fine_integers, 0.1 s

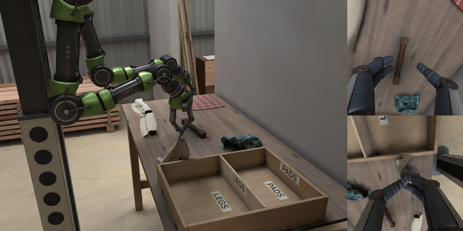R 404 -186 203, 1 0 -100, -100 2 -1, 0, tips 0 -4 144, 12 2 144, -12 2 145. L 569 303 158, 12 3 -99, 96 26 12, 49, tips 0 34 145, 12 -33 147, -12 -32 147. Base. Camera 96 -1283 685, 23 91 -35, 96 -26 -4
40374,-18585,20306,-21980,22398,-78,0,0,-424,14383,1151,223,14433,-1152,194,14527,56889,30338,15848,18622,24305,1502,4909,0,3375,14545,1151,-3266,14669,-1152,-3222,14693,0,0,0

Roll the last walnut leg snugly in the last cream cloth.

40869,-17814,22320,-21890,22306,-231,0,0,1963,12719,1152,-1477,13531,-1151,-1763,13415,56012,28451,16571,18734,24137,1573,4961,0,3408,14548,1152,-3349,14672,-1152,-3258,14695,2,-4,-2
